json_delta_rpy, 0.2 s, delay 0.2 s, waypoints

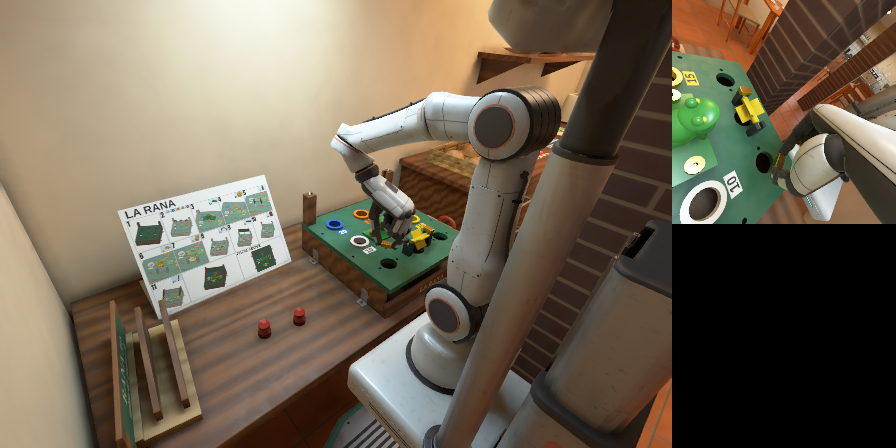R 347 -94 185, -5 10 -99, -86 -51 -1, 12, tips 21 43 176, 22 88 178, 9 63 89, -14 60 80, -31 60 73. Base. Camera -142 527 705, 64 -56 -52, -63 -77 5

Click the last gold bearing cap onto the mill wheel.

{"arm": {"position": {"x": -2.1, "y": -50.0, "z": 10.0}, "rotation": {"roll": -0.7, "pitch": -0.3, "yaw": -16.4}, "grip": 0.00, "thumb": {"thumb_x": 2.0, "thumb_y": 21.3, "thumb_z": -6.1}, "index": {"index_x": 3.2, "index_y": -19.5, "index_z": -6.7}, "middle": {"middle_x": -0.1, "middle_y": -0.5, "middle_z": 0.6}, "ring": {"ring_x": -0.2, "ring_y": 0.3, "ring_z": -0.4}, "little": {"little_x": 0.6, "little_y": 0.0, "little_z": 0.0}}, "base": {"forward": -0.1, "left": -0.1, "turn_left": 0.0}}
